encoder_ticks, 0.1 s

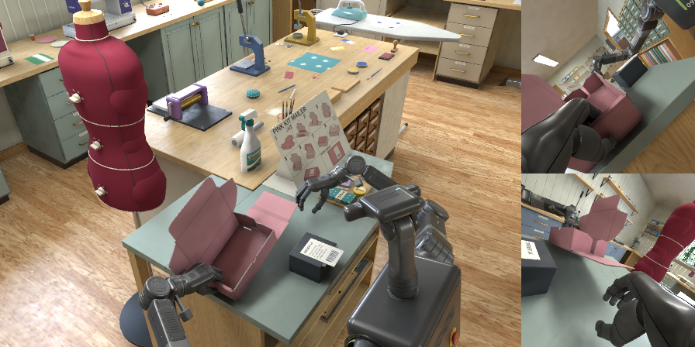R joints 42 66 -7 98 110 -68 -29, 517 -329 908, 15 41 -90, 66 63 40, 34, tips 15 22 124, 21 72 126, 4 71 125, -13 72 122, -27 75 109. L joints 84 36 -63 68 134 -79 -78, 569 104 869, -5 -49 -87, 19 85 -49, 3, tips 16 -41 123, 18 -60 125, 3 -57 124, -12 -55 120, -27 -54 109. Torso joints 154. Base. Camera -92 731 1920, 50 -65 -58, -80 -60 -2
2525,2796,1968,3166,3300,1274,1720,34,15,22,124,21,72,126,4,71,125,-13,72,122,-27,75,109,3008,2460,1335,2817,3574,1152,1163,3,16,-41,123,18,-60,125,3,-57,124,-12,-55,120,-27,-54,109,154,0,0,2048

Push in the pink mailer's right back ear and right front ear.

2526,2796,1968,3166,3300,1274,1720,34,15,22,124,21,71,125,4,71,125,-13,72,122,-27,75,109,2989,2463,1347,2810,3599,1153,1137,0,16,-70,108,20,-37,115,4,-48,119,-12,-51,118,-27,-54,109,153,0,0,2048
